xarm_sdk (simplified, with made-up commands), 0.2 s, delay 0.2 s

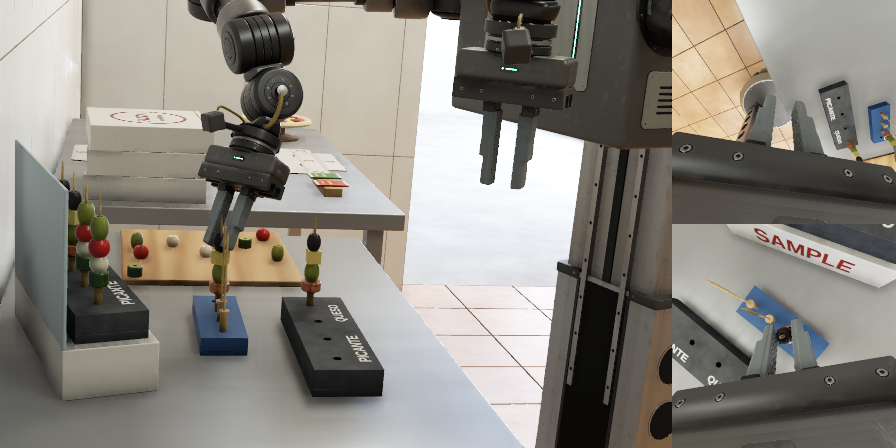R 525 -131 126, 44 25 -87, 50 -87 0, 18. L 421 300 299, 0 0 -100, 57 -82 0, 20. Camera 1108 1099 490, -51 -83 -24, -86 51 7
right.set_servo_cartesian([524.9, -131.4, 125.8, 179.9, -30.1, 29.9])
right.set_gripper_position(137)
left.set_servo_cartesian([420.7, 299.8, 298.7, 179.8, 0.0, 34.8])
left.set_gripper_position(156)

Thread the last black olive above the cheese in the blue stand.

right.set_servo_cartesian([524.7, -131.3, 126.7, 179.9, -30.1, 29.9])
right.set_gripper_position(229)
left.set_servo_cartesian([420.4, 299.8, 298.7, 179.8, 0.0, 34.8])
